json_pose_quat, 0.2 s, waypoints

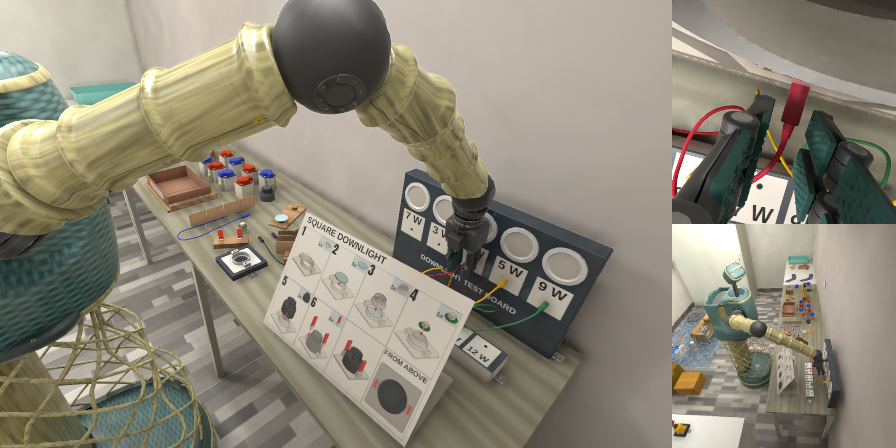R 870 -489 148, 23 2 -97, 8 -100 0, 26. Base. Camera 203 -853 685, 51 68 -53, 81 -58 4
{"arm": {"position": [0.870, -0.489, 0.148], "rotation": [0.007, -0.992, -0.042, -0.118], "gripper": 0.026}, "base": [0.000, 0.000, 0.000]}

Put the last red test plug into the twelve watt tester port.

{"arm": {"position": [0.843, -0.485, 0.182], "rotation": [0.007, -0.992, -0.044, -0.118]}, "base": [0.000, 0.000, 0.001]}
